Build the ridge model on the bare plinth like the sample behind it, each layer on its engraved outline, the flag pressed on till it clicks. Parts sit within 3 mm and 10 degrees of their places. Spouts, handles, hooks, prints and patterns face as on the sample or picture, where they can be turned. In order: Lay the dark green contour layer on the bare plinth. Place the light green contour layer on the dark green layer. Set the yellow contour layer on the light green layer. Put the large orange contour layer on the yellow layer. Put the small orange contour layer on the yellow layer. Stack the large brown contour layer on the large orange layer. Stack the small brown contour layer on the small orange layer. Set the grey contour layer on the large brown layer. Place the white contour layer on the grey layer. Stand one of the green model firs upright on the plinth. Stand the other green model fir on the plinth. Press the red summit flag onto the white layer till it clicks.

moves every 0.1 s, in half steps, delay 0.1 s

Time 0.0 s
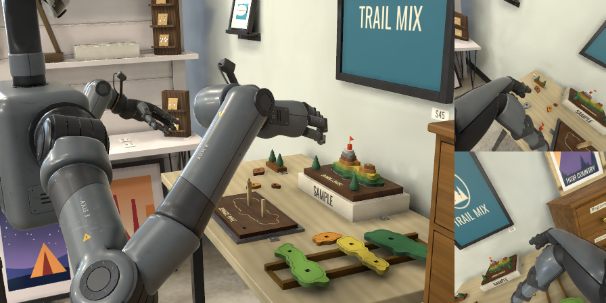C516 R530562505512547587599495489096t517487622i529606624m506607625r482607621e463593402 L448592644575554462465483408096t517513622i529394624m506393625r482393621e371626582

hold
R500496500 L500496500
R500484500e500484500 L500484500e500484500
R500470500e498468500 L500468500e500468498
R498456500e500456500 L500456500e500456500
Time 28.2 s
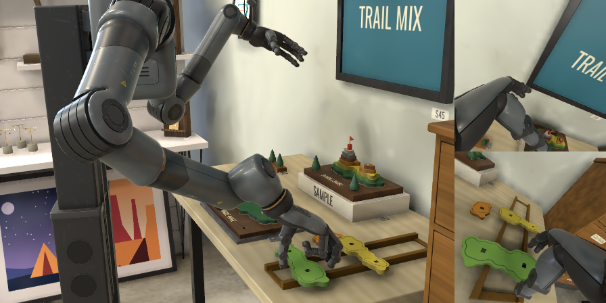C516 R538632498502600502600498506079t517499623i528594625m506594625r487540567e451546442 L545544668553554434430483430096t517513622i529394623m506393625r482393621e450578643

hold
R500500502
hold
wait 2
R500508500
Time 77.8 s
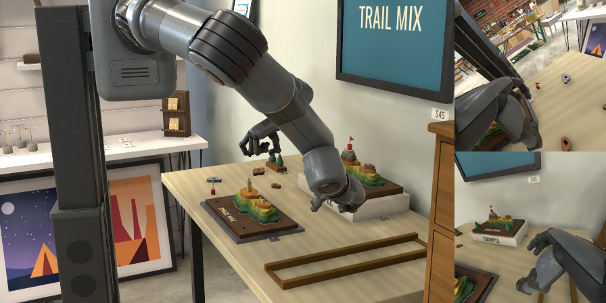C516 R557614532477574563593499536064t517506624i527587625m506587625r487541566e501519444 L521616639498599516597497526031t517486608i527422610m506456575r487460566e481533677

L497508634502540500500
L499520634502540500500
L498544626502538500500e488494506
L500570610502534500500
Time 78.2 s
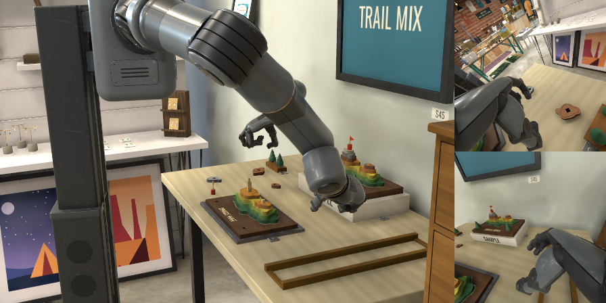C516 R557614532477574563593499536064t517506624i527587625m506587625r487541566e501519444 L520619668503599516600498497031t517486608i527422610m506456575r487460566e474527681

L499586582502524500500
L498590546502514500500
L499574520502508500500
L500548504
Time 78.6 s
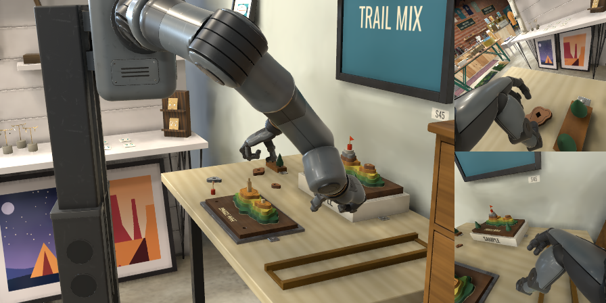C516 R557614532477574563593499536064t517506624i527587625m506587625r487541566e501519444 L520636683504599516598499482031t517486608i527422610m506456575r487460566e475533679

L500524498
L500508498500500498500
L498502500
hold
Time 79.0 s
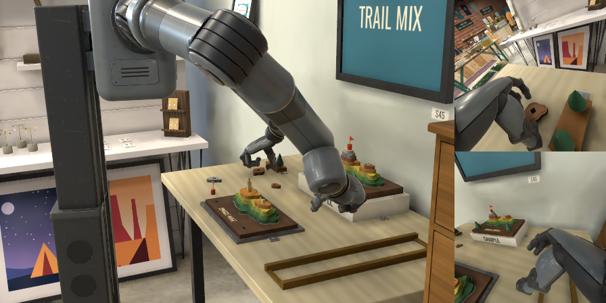C516 R557614532477574563593499536064t517506624i527587625m506587625r487541566e501519444 L520641683505599516598499481031t517486608i527422610m506456575r487460566e476537677

L500500500
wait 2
L500504500
L500510500
L500516500
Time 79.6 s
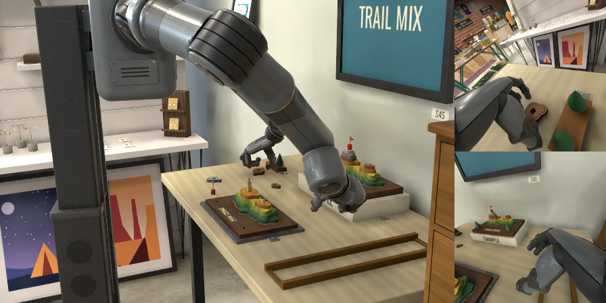C516 R557614532477574563593499536064t517506624i527587625m506587625r487541566e501519444 L520641684505599516598498481031t517486608i527422610m506456575r487460566e476537677

L500516500
L500512502
L500508500
hold
